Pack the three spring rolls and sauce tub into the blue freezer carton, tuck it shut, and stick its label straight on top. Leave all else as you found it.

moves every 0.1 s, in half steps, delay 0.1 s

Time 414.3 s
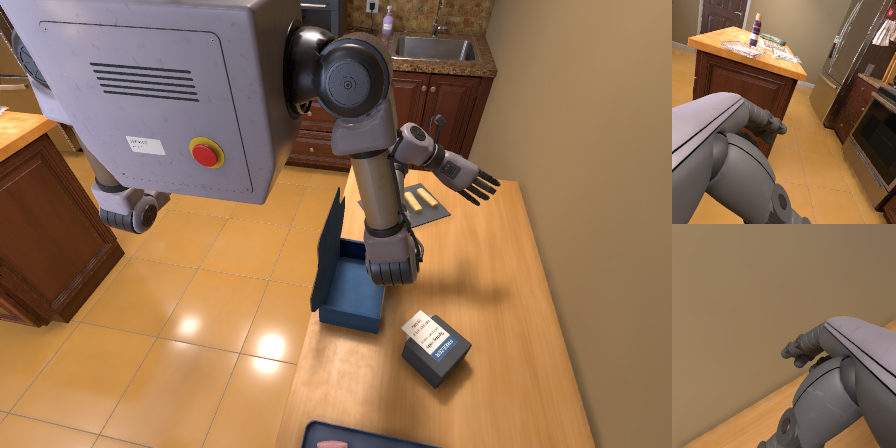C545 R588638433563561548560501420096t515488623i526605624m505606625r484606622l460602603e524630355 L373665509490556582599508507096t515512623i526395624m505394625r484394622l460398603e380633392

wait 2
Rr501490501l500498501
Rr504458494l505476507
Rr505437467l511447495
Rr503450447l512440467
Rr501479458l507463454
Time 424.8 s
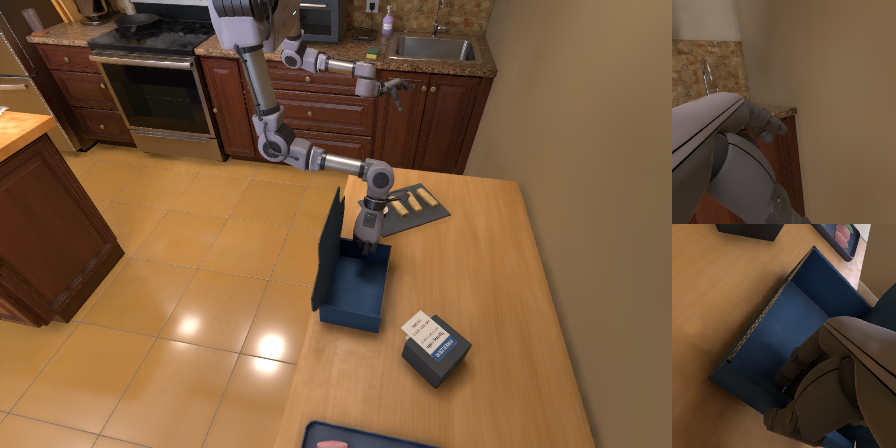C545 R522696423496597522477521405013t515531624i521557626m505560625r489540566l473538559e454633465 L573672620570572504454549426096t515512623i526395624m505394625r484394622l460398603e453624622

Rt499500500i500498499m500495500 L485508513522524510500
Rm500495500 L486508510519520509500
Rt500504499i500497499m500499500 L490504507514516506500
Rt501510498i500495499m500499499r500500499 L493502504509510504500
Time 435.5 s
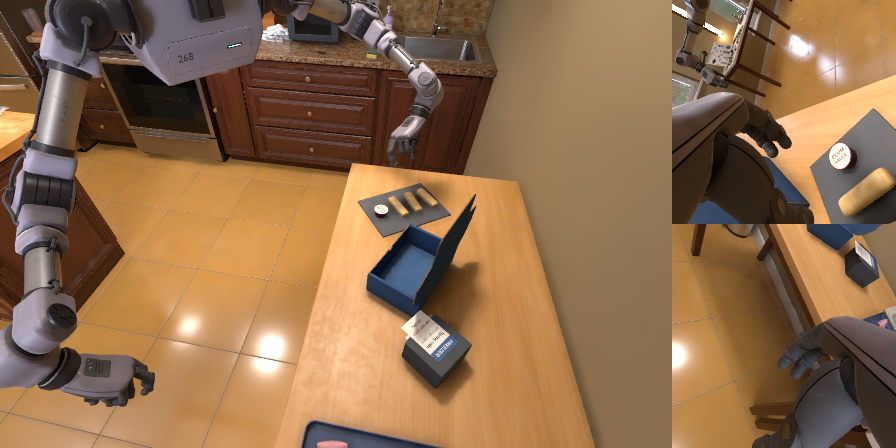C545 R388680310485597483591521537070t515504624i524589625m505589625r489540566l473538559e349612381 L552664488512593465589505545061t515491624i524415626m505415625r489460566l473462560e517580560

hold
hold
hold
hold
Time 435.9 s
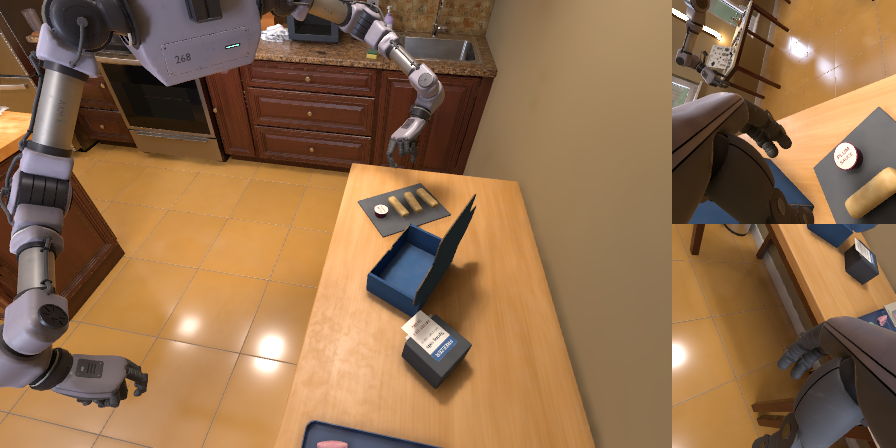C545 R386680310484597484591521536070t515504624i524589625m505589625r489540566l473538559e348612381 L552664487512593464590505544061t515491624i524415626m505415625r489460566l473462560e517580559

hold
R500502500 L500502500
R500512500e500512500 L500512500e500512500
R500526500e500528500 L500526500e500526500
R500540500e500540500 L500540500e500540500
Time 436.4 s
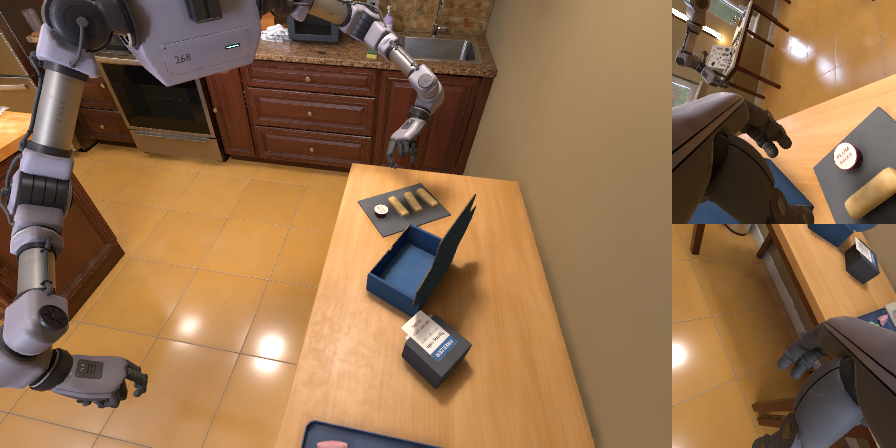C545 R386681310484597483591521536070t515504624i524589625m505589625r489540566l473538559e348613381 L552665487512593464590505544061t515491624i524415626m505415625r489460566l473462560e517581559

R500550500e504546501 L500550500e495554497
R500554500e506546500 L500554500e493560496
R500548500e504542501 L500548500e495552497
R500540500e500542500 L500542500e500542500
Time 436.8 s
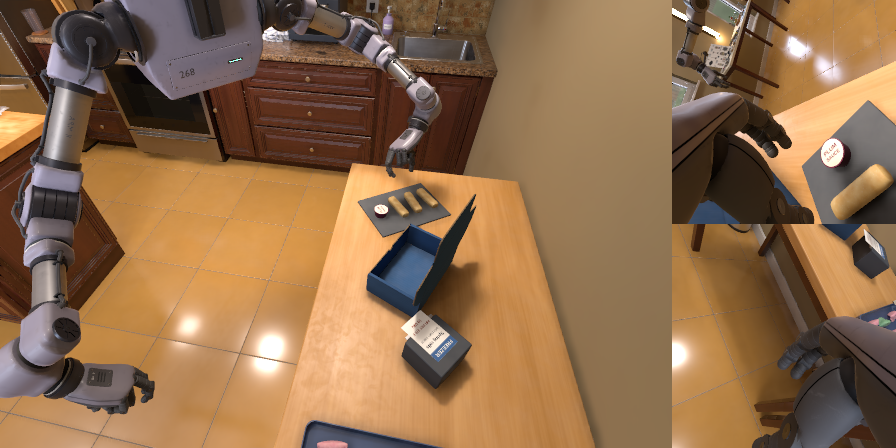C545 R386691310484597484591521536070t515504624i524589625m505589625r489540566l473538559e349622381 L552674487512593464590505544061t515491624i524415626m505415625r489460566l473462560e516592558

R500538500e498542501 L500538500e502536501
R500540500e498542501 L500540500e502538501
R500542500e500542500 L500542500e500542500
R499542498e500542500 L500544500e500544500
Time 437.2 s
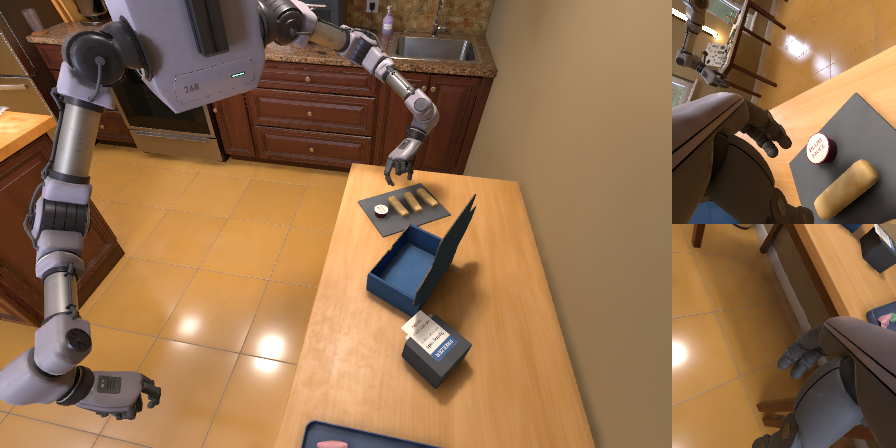C545 R386699310484597484591521536070t515504624i524589625m505589625r489540566l473538559e349631381 L552683487512593464590505544061t515491624i524415626m505415625r489460566l473462560e516600558

R499542498e500542500 L500542500e500542500
R500542500e500542500 L500542500e502540499
R500538500e496542501 L500536500e504534501
R500526500e492536500 L500526500e509520504
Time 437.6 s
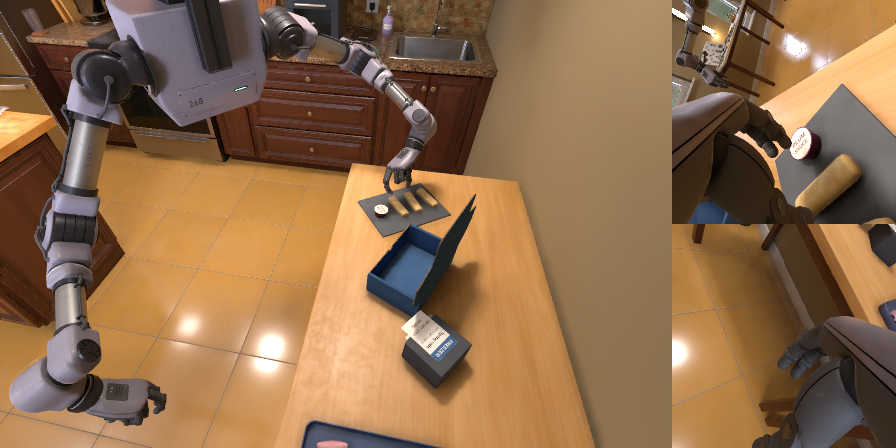C545 R386708310484597484591521536070t515504624i524589625m505589625r489540566l473538559e349640381 L552692487512593464590505544061t515491624i524415626m505415625r489460566l473462560e516610558

R500512500
hold
hold
hold
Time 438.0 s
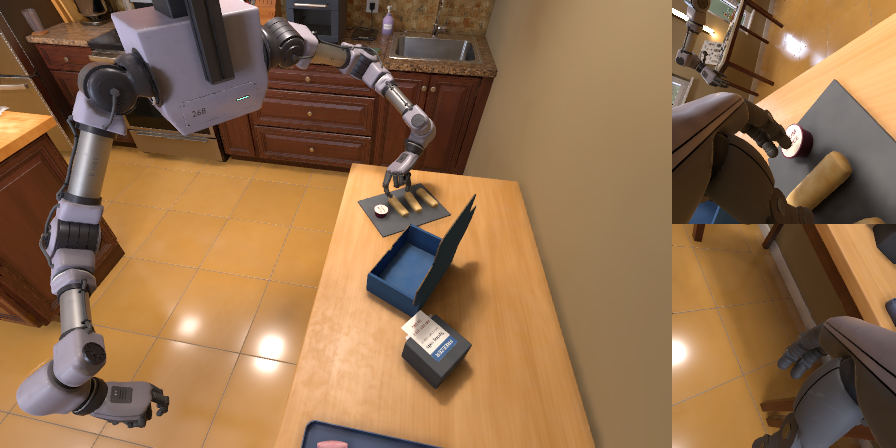C545 R386711310484597483591521536070t515504624i524589625m505589625r489540566l473538559e348644381 L552695487512593465590505544061t515491624i524415626m505415625r489460566l473462560e517612559

L500502500
L502504499t500498500m500502500
L507518494500502500500t500495500i500504500m500505500
L511534487500504500500t500495500m500505500
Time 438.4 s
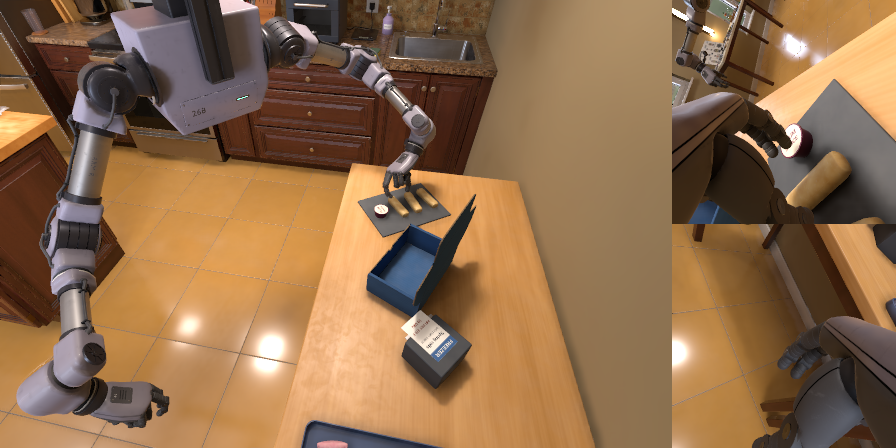C545 R386712310484597484591521536070t515504624i524589625m505589625r489540566l473538559e348644381 L552696487512593464590505544061t515491624i524415626m505415625r489460566l473462560e517612559

L507544481500504500500t500495500i500504500m500505500
L503542482t500496500i500505500m500505500
L501540489t500496500i500505500m500505500
L500536492t500496500i499505500m500505500
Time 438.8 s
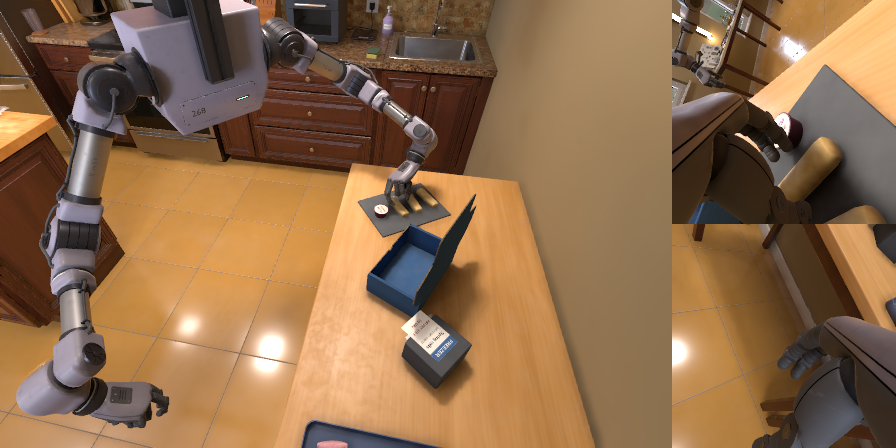C545 R386711310484597483591521536070t515504624i524589625m505589625r489540566l473538559e348644381 L553703484511593464591505541049t515485624i523421626m505422625r489460566l473462560e512627552

L500520494t500496500i499506500m500505500
L499508498t500496500i499506500m500505500
Lt500496500i499506500m500505500
L498500501t500496500i499507500m500505500
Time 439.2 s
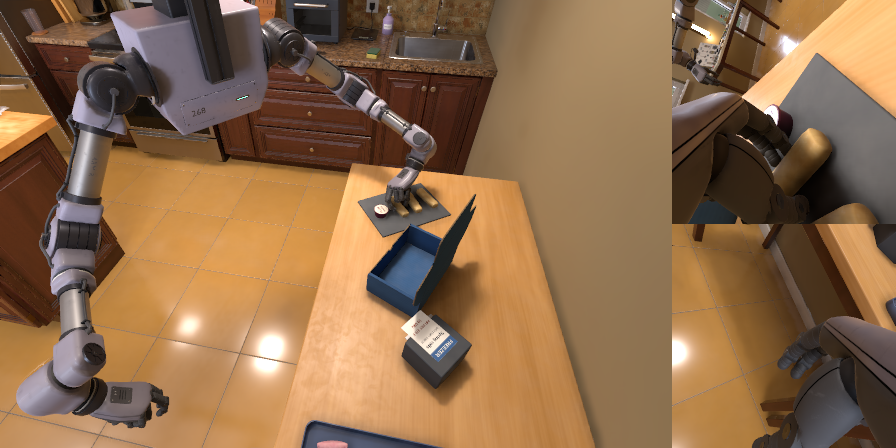C545 R386712310484597483591521536070t515504624i524589625m505589625r489540566l473538559e348644381 L553708482511593464591505542037t515480624i523428626m505428625r489460566l473462560e511632548

Lt500496500i499507500m500505500
Lt500496500i499507499m500505500
L498500501t499500500i500502499m500505500
L498500499t500498499i500503499m500501499
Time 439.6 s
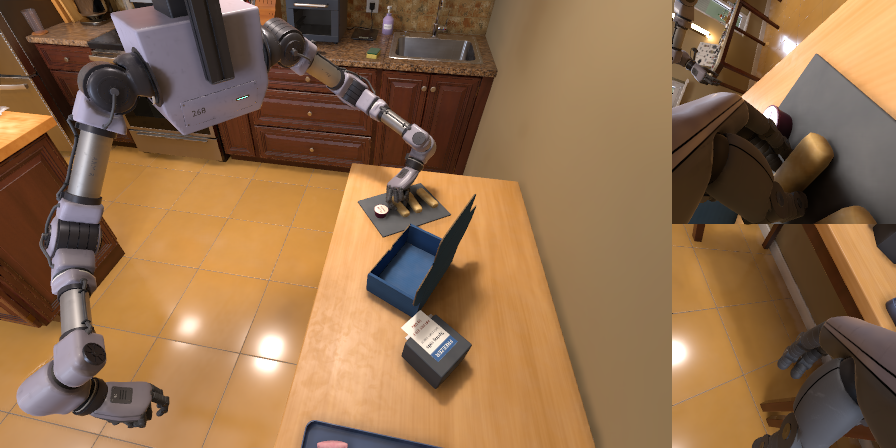C545 R386712310484597484591521536070t515504624i524589625m505589625r489540566l473538559e348644381 L553708482512593464591505542028t515478625i522435626m505434626r489460566l473462560e510632549

Lt501493499i500504499m500501499l500500499
Lt501488498i500506499m500503499r500500497l500500497
Lt501486497i499507498m500505498
Lt501488497r500500497l500500497
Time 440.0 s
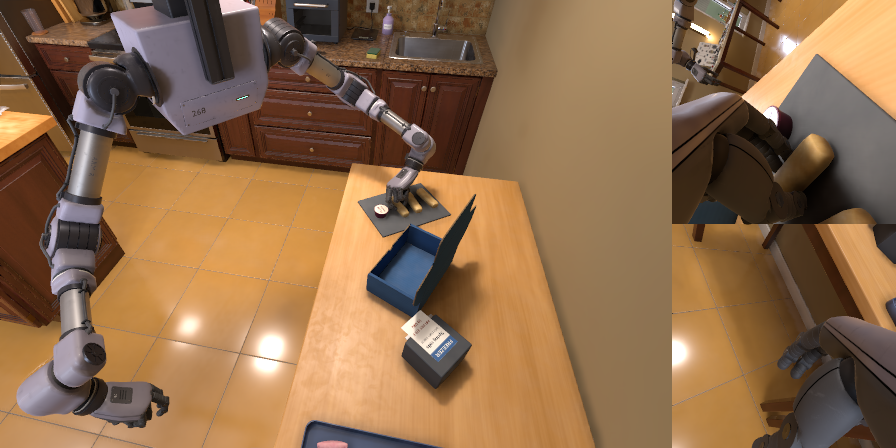C545 R386712310484597484591521536070t515504624i524589625m505589625r489540566l473538559e348644381 L553708482512593464591505542026t515476624i522436626m505435625r489460565l473462558e510632549

Lt501488497i499508498m500505498r500500497l500500498
Ll500500498
L500496500r500500497l500500498
L500480500
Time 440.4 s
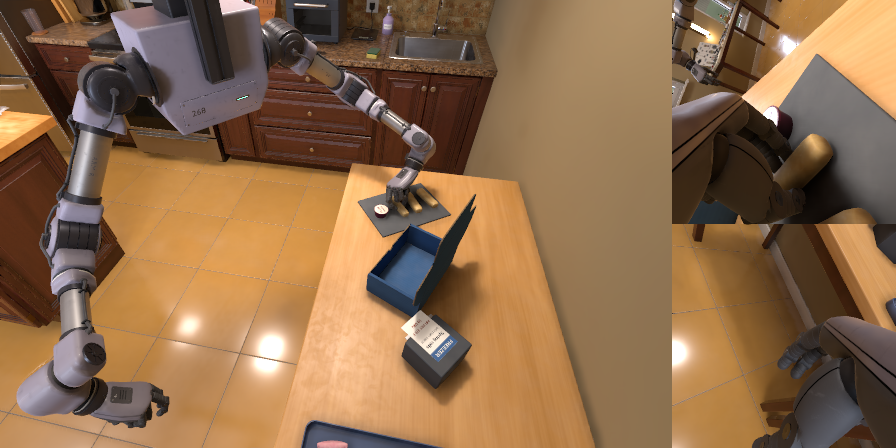C545 R386712310484597484591521536070t515504624i524589625m505589625r489540566l473538559e348644381 L553708482512593464591505542022t515474624i522437625m505437625r489460561l473462555e510632549

L501458502r500499497l500499498
L503432503500494500500
L501414498500488500500
L502412477500482500500t502490498r500499499l500499498
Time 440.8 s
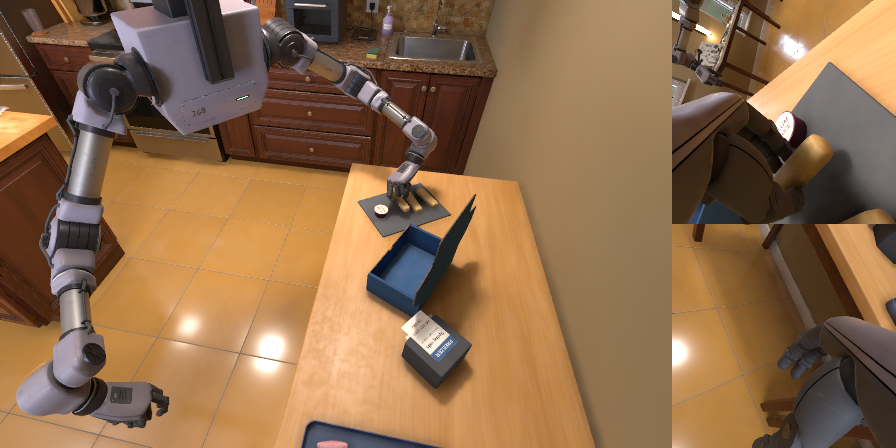C545 R386712310484597484591521536070t515504624i524589625m505589625r489540566l473538559e348644381 L553700482512593464590504543021t515474624i522438625m505437625r488459558l473462553e514624554

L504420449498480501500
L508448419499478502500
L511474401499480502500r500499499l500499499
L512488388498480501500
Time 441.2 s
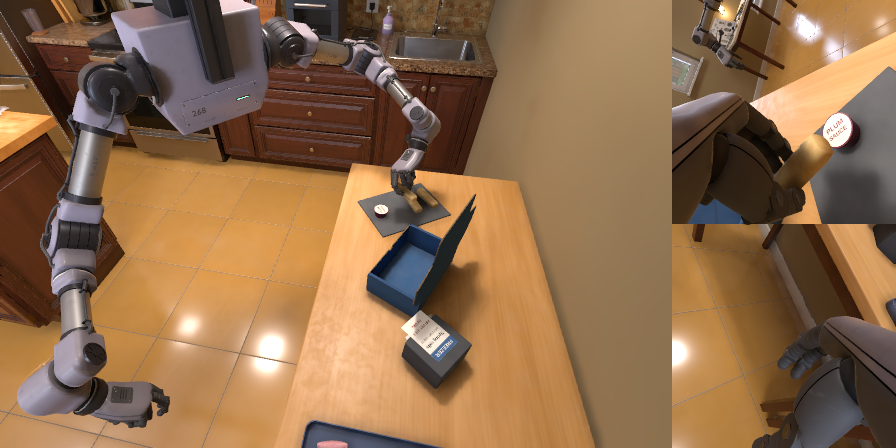C545 R386712310484597484591521536070t515504624i524589625m505589625r489540566l473538559e348644381 L554684473517593467583504555021t515474624i522438625m505437624r488458557l472461551e520610557

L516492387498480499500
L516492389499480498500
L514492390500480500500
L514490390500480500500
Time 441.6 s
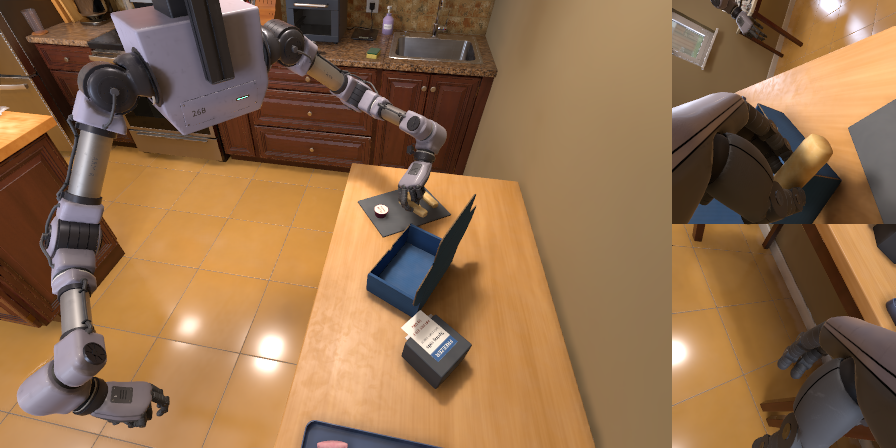C545 R386712310484597483591521536070t515504624i524589625m505589625r489540566l473538559e348644381 L557682450521593469575505566021t515474624i522438625m505437624r488457556l472460550e513636539

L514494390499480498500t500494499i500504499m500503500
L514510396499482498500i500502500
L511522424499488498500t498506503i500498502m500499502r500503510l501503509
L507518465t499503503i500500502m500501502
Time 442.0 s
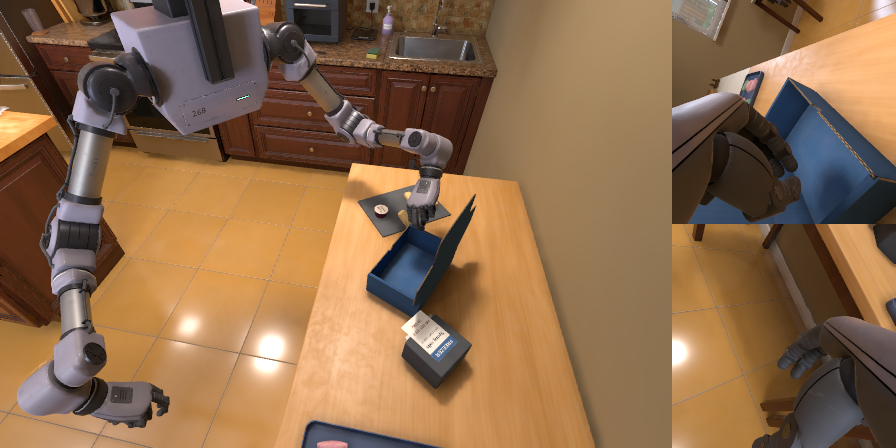C545 R386712310484597483591521536070t515504624i524589625m505589625r489540566l473538559e348644381 L561682428525593472565506576005t516463622i521445624m505442624r488457556l472460550e508650512

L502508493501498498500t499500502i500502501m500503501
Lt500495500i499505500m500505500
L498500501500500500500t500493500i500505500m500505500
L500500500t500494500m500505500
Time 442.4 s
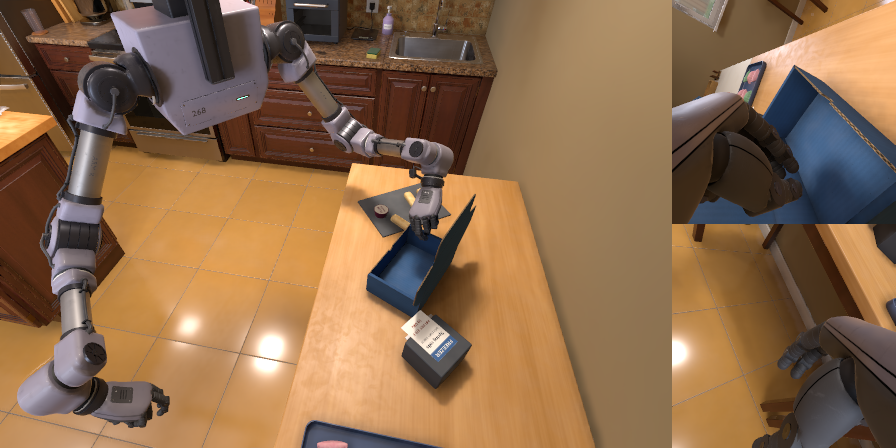C545 R386712310484597484591521536070t515504624i524589625m505589625r489540566l473538559e348644381 L561684424526593473563505578005t515465625i521446626m505444625r489460566l473463559e507651506

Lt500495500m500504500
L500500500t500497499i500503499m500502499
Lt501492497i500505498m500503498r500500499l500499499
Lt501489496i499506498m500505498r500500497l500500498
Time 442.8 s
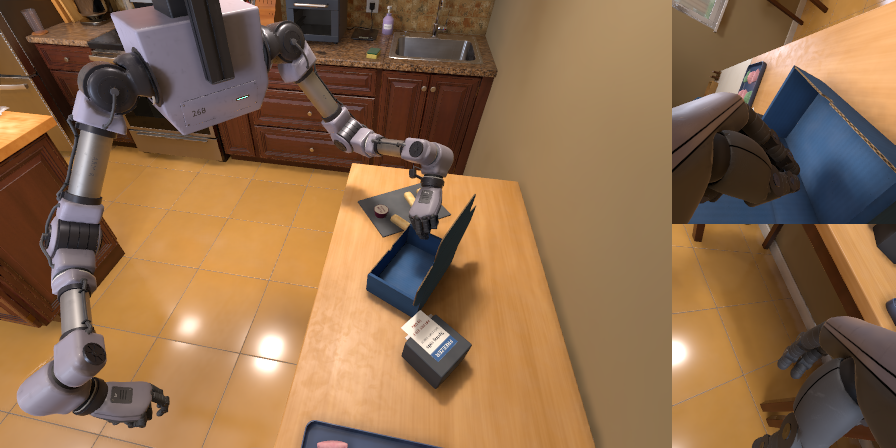C545 R386712310484597484591521536070t515504624i524589625m505589625r489540566l473538559e348644381 L561684423526593473563505577000t515460625i521448626m505449625r489460566l473463559e507651506

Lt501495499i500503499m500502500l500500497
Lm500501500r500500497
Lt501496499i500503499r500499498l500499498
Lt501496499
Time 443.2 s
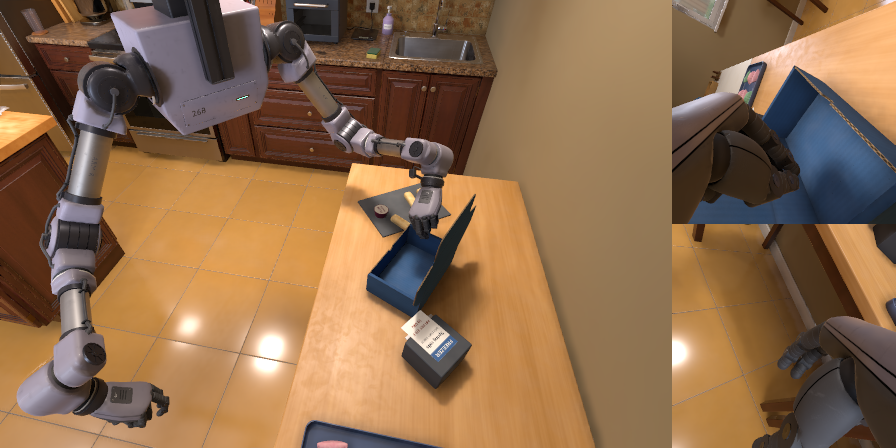C545 R386712310484597484591521536070t515504624i524589625m505589625r489540566l473538559e348644381 L561684423526593473563505577000t515459625i521449626m505450625r489460563l473463556e507651506

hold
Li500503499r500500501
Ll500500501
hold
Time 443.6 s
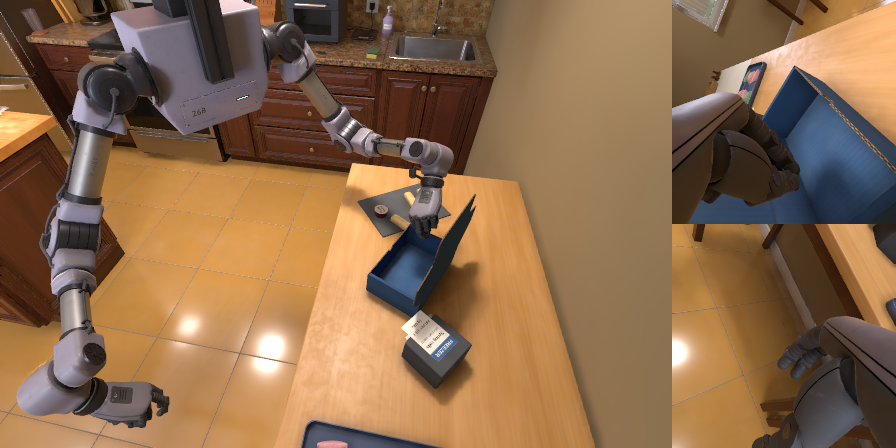C545 R386712310484597484591521536070t515504624i524589625m505589625r489540566l473538559e348644381 L561684423526593473563505577000t515459625i521449626m505450625r489459561l473462555e507651506

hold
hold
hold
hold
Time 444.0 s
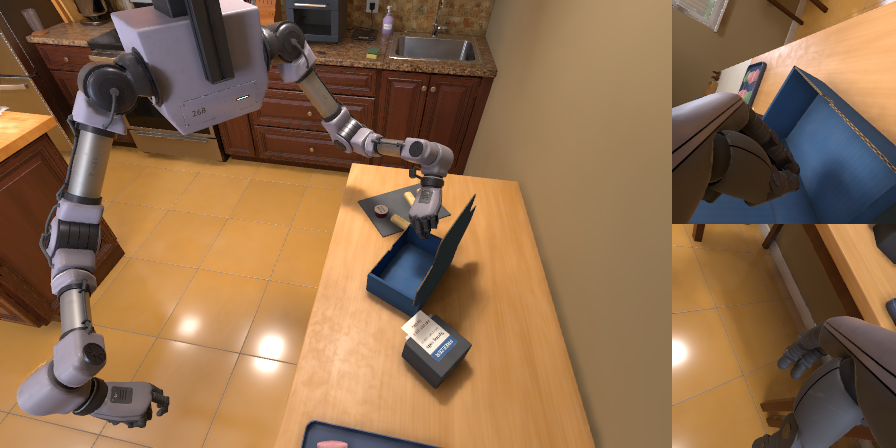C545 R386712310484597484591521536070t515504624i524589625m505589625r489540566l473538559e348644381 L561684423526593473563505577000t515459625i521449626m505450625r489459562l473462556e507651506

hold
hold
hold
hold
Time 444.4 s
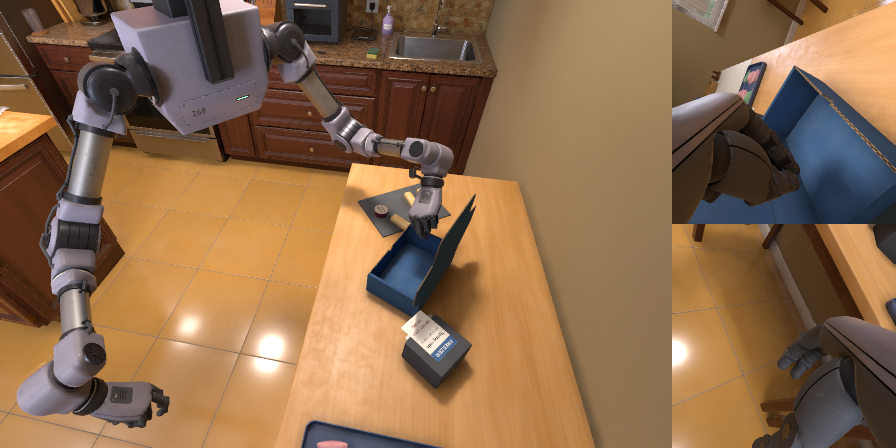C545 R386712310484597484591521536070t515504624i524589625m505589625r489540566l473538559e348644381 L561684423526593473563505577000t515459625i521449626m505450625r489459562l473462556e507651506

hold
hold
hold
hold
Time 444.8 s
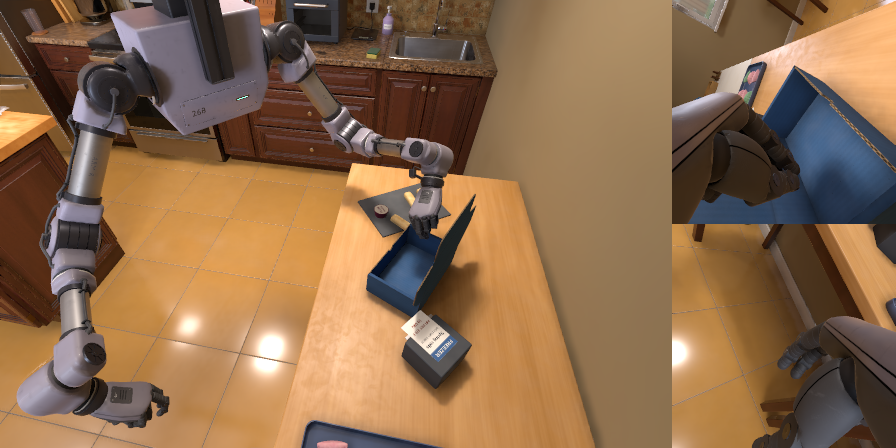C545 R386712310484597484591521536070t515504624i524589625m505589625r489540566l473538559e348644381 L561684423526593473563505577000t515459625i521449626m505450625r489459562l473462556e507651506

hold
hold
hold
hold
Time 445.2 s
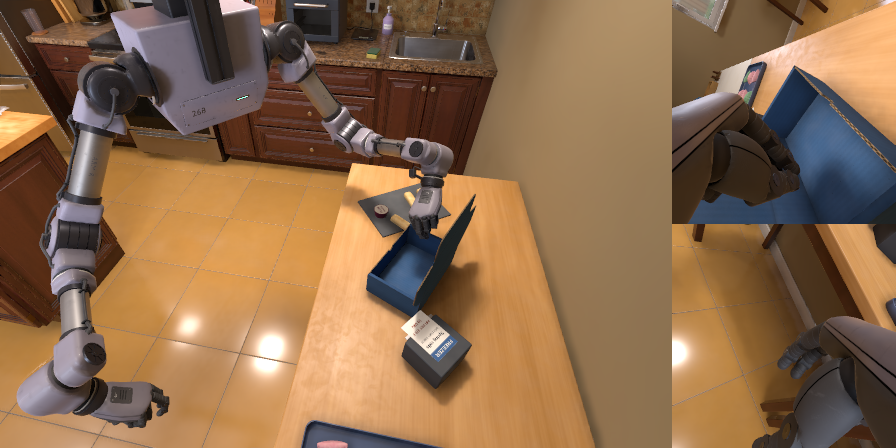C545 R386712310484597484591521536070t515504624i524589625m505589625r489540566l473538559e348644381 L561684423526593473563505577000t515459625i521449626m505450625r489459562l473462556e507651506

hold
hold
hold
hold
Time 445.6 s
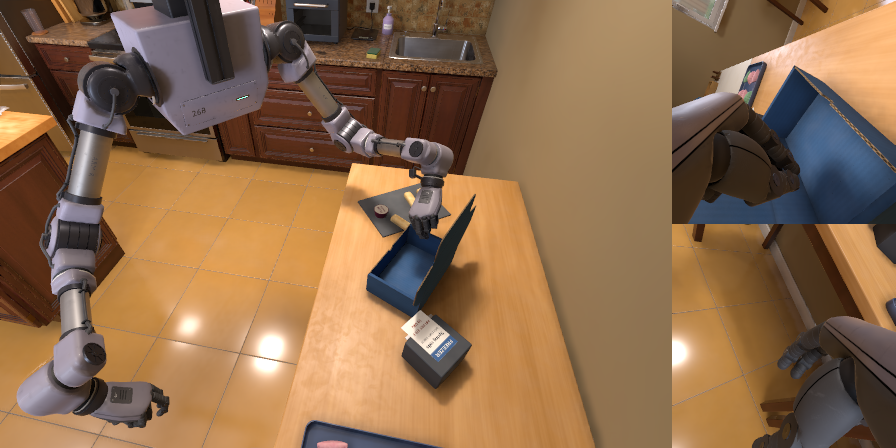C545 R386712310484597484591521536070t515504624i524589625m505589625r489540566l473538559e348644381 L561684423526593473563505577000t515459625i521449626m505450625r489459562l473462556e507651506

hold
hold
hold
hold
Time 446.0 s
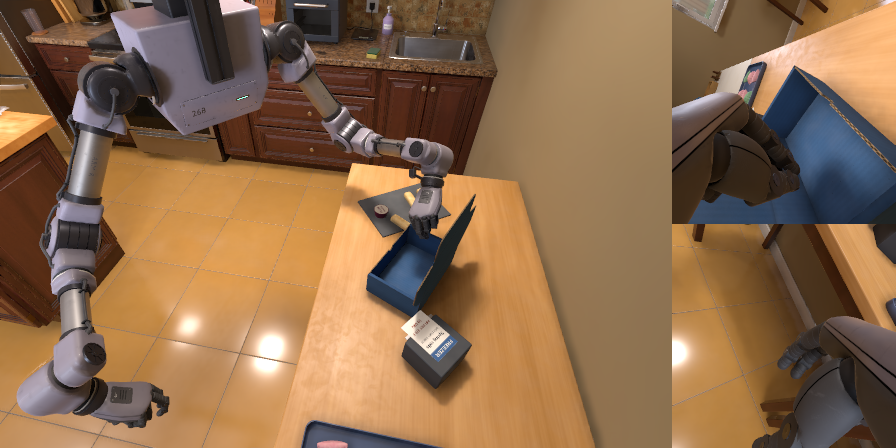C545 R386712310484597484591521536070t515504624i524589625m505589625r489540566l473538559e348644381 L561684423526593473563505577000t515459625i521449626m505450625r489459562l473462556e507651506

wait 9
Lt500497499i500502499
hold
hold
Lt501496499i500503499
L500502506t501497499i500502499m500499500
L495508524500504500500t500508500i501491501m500489501r500500501l500500501
L490514545500506500500t500521501i502475502m500475502r500501503l500501502
L487518558500508500500t500529500i503466500m500473500r500501504l500501503
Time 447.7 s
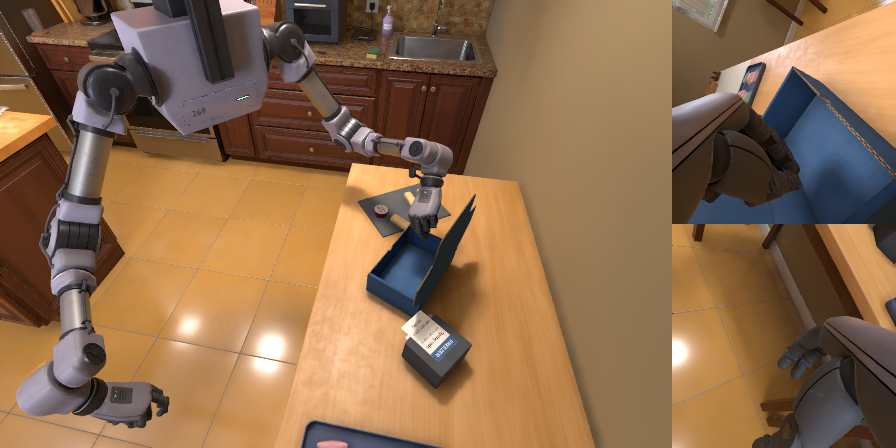C545 R386712310484597483591521536070t515504624i524589625m505589625r489540566l473538559e348644381 L561684425526593472564505577000t515460624i521447626m505447625r489459562l473462557e507651508

L487520564500510500500t500525499i502478498m500482499
L488520568500510500500t500514499i501490498m500487499
L486522568501510502500
L486522567501510502500
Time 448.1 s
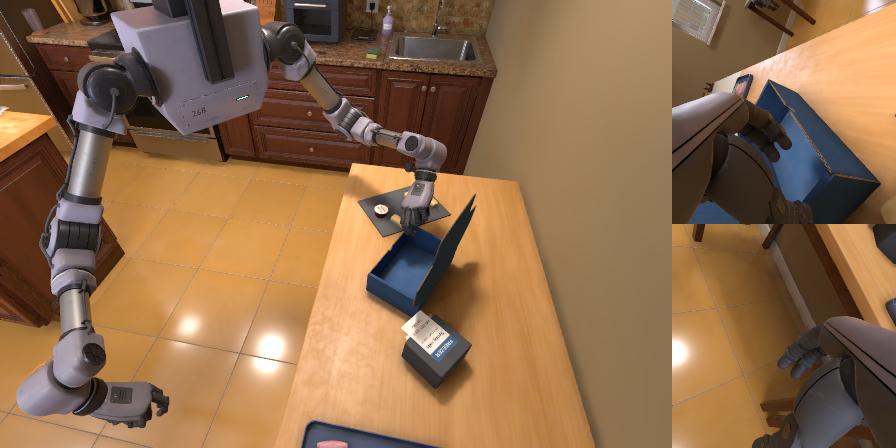C545 R386712310484597484591521536070t515504624i524589625m505589625r489540566l473538559e348644381 L558688438525592471569505573056t515489624i524416625m505420625r489460566l473463559e507648523

L486522568500510500500
L487520570500510500500
L486520567500510500500
L487518556500508500500
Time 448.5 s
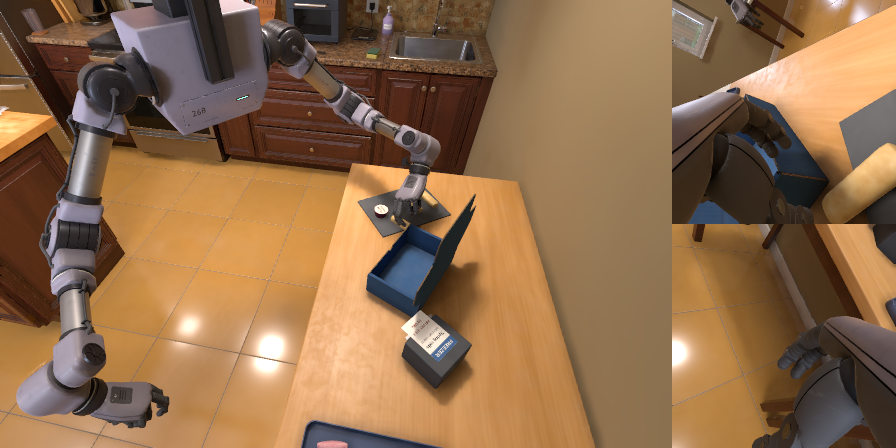C545 R386712310484597484591521536070t515504624i524589625m505589625r489540566l473538559e348644381 L555693452522593469573505568061t515491624i524416625m505415625r489460566l473463559e509641539

L489514543500506500500
L496508524
L500502508
hold
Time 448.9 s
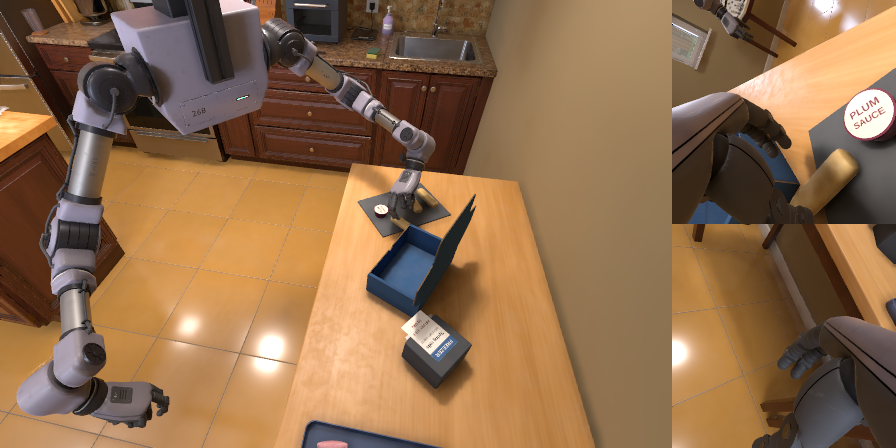C545 R386712310484597484591521536070t515504624i524589625m505589625r489540566l473538559e348644381 L553696461521592468576505564061t515491624i524416625m505415625r489460566l473463559e509634547

hold
hold
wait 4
L503518495501496502500t500496500i500502500m500503500
L506536492501494502500t500494500i500505500m500505500
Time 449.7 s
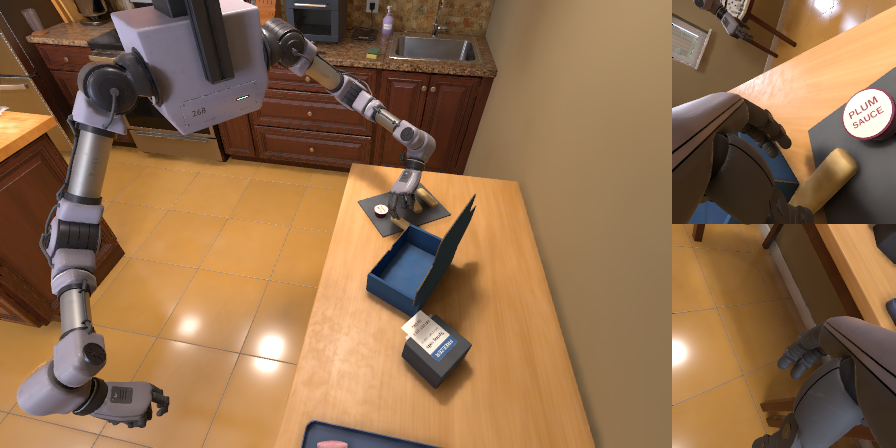C545 R386712310484597484591521536070t515504624i524589625m505589625r489540566l473538559e348644381 L553696461521593468576505564061t515491624i524416625m505415625r489460566l473463559e509634547

L505544490500494500500t500494500m500505500
L507542494499496498500t500495500i500505500m500505500
L505538494t500496500i500505500m500505500
L503534495t500496500i500505500m500505500
